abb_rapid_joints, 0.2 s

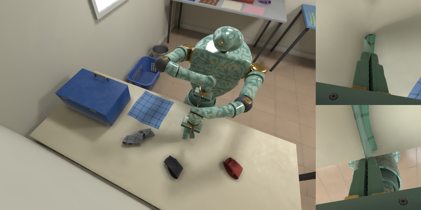R joints 123 16 -99 121 -105 93 -106, 375 -21 127, 1 -1 -100, 1 -100 1, 2. L joints 105 -3 -82 51 126 -119 94, 613 -20 127, -1 -1 -100, 0 -100 1, 2. Torso joints 202. Base. Camera 1031 -47 960, -51 -23 -83, -42 91 1
T_ROB_R: MoveAbsJ [123.1,16.2,-99.5,121.4,-105.1,93.3,-106.1], vmax, fine, tool0;
T_ROB_R: g_MoveTo 2.1;
T_ROB_L: MoveAbsJ [105.2,-3.4,-82.1,50.6,126.0,-118.7,94.0], vmax, fine, tool0;
T_ROB_L: g_MoveTo 2.1;
Set_torso [202.4];
Set_base [0.0,0.0,0.0];

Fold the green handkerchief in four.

T_ROB_R: MoveAbsJ [121.5,12.1,-100.6,118.6,-106.7,92.6,-103.9], vmax, fine, tool0;
T_ROB_R: g_MoveTo 3.0;
T_ROB_L: MoveAbsJ [103.3,0.9,-82.1,55.5,124.5,-117.1,93.7], vmax, fine, tool0;
T_ROB_L: g_MoveTo 3.1;
